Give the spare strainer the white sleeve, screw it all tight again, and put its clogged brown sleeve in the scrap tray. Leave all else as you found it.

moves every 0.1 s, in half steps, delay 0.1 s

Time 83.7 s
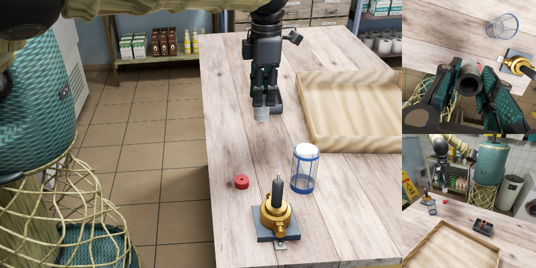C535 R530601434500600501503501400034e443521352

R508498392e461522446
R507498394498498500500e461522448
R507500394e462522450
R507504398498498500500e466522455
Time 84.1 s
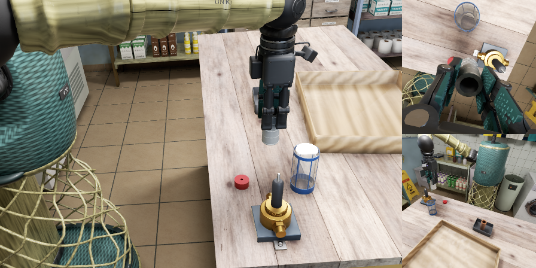C535 R532601413500600501504501400034e436525342

R505516418
R504524446
R503518474
hold
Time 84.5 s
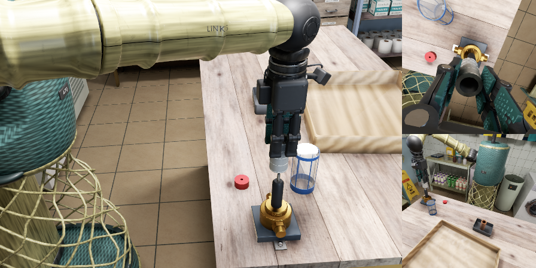C535 R533605394500600500504500400034e430530334

R500498502500500500504
hold
hold
R500500502
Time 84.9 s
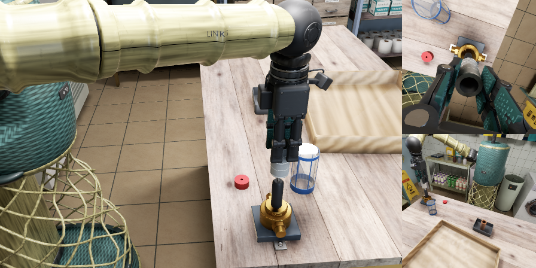C535 R533605393500600500504500400034e430530334

hold
hold
R499498504
hold
R501498506
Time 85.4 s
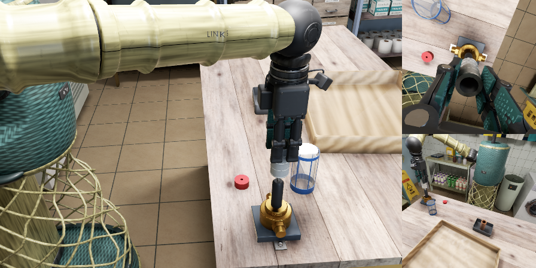C535 R533605394500600500504500400034e430530334

R499498504
hold
hold
hold
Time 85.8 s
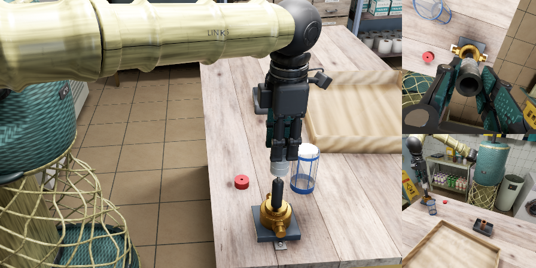C535 R533605394500600500504500400034e430530334

R500514500
R500530500
R500538500
R500540500
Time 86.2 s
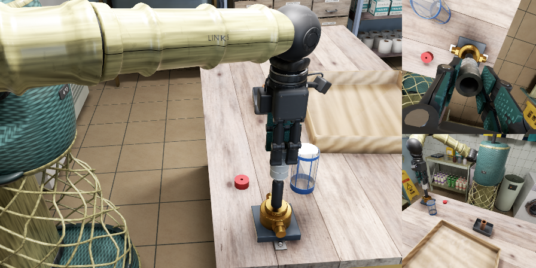C535 R533608394500600500504500400034e431531334

R500548502e509524494
R500556502
R498562500
R498556502
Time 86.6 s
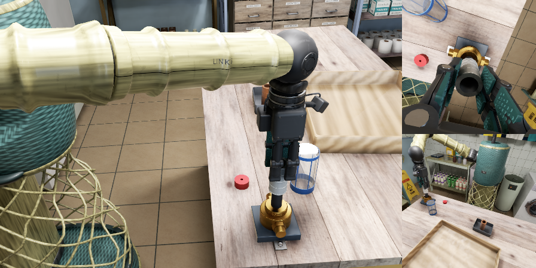C535 R533619394500600500504500400034e433535333

R498542502
R500524502500500500515
hold
hold
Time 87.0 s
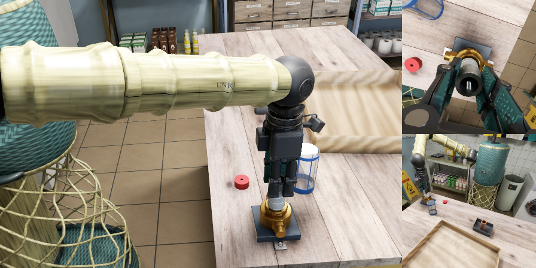C535 R533629394500600500504500400038e435538333

hold
hold
R500470502
R500442502500500500523e488484500
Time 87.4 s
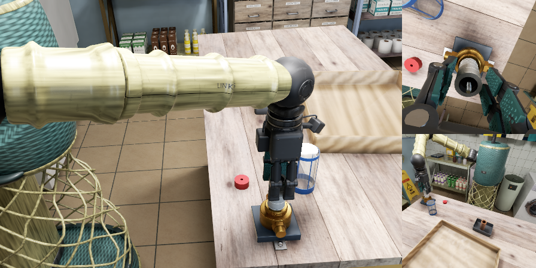C535 R533628394500600500504500400049e435538333

R499430508e487480502
R493438517e491478504
R482458543e496476509
R469478570e505476517
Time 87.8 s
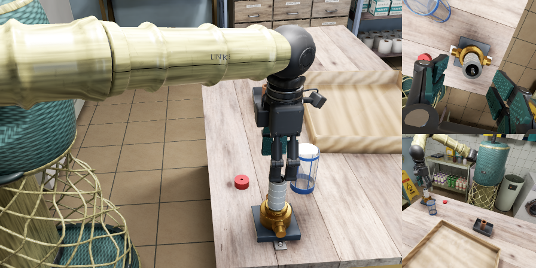C535 R532614396500600501504501400072e432534334

R462496586e512478523
R459506590e516480525
R462528585e524490527
R466550575e528500525
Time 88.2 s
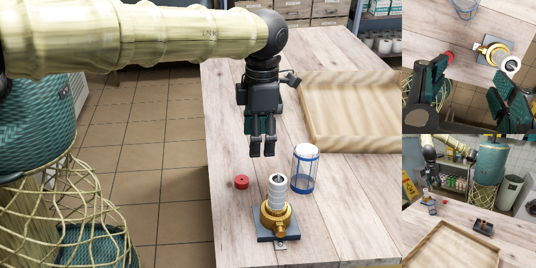C535 R524614415500600500504500400072e434529338

R473572560e533512522
R480584545e534520516
R484592530e536528515
R490594519e533534510
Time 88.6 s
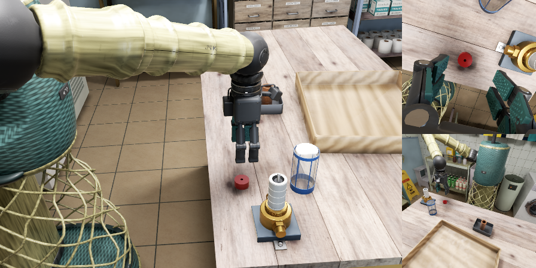C535 R518631427500600500504500400072e441530343

R494582509e527532507
R497562506e521526506
R500530502
R500508500
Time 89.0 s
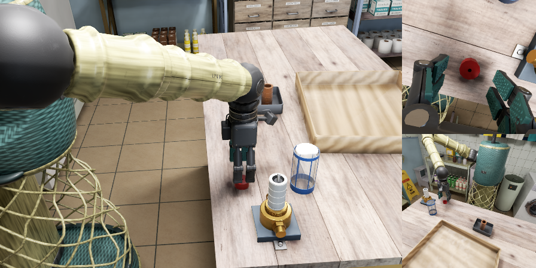C535 R517647429499600500504500400072e448537346

hold
hold
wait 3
R500500500
hold
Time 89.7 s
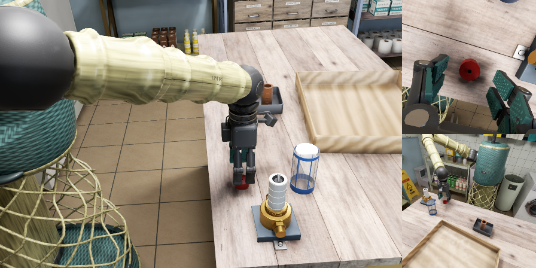C535 R518647428500600500504500400072e448537345

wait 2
R500520500498500500490
R500540498498500500484
R500544500
R500534500500500500467
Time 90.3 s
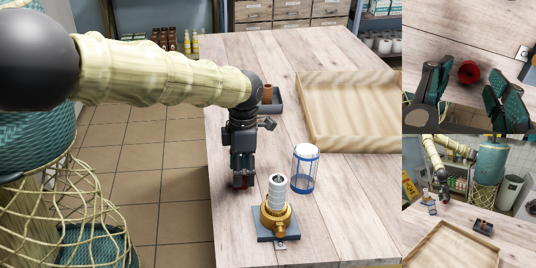C535 R518651428500600500504500400056e450539346

R500518500500498500500e505514497
hold
hold
hold
